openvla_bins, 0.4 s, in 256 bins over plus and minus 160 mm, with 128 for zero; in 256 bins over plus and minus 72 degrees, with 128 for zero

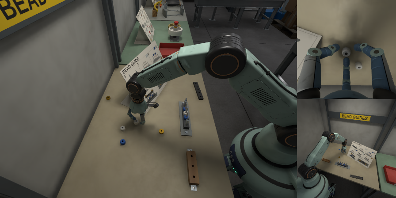R -50 108 815, 0 70 71, -57 59 -57, 40, tips 0 -28 147, 24 15 147, -24 14 147. Base. Camera 703, -1 -70 -71

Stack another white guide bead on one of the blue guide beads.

128 128 128 128 128 128 73 128 128 128 128 128 128 128 128 128 151 128 128
